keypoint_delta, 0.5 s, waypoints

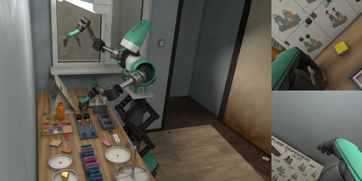R -477 411 1947, 0 100 0, -95 0 -33, 96, tips 15 -12 123, 21 106 124, 4 106 125, -13 107 122, -28 104 102. L -362 916 1826, 0 100 0, 98 0 20, 12, tips 15 -27 124, 16 -66 125, 7 -44 70, -10 -40 63, -21 -39 56. Base. Camera 933, 3 36 93, 100 -9 0

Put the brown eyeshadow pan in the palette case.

R500500500t500500500 L501471518493501492517501502t501490498i501510498m500500494r500499495l500499496
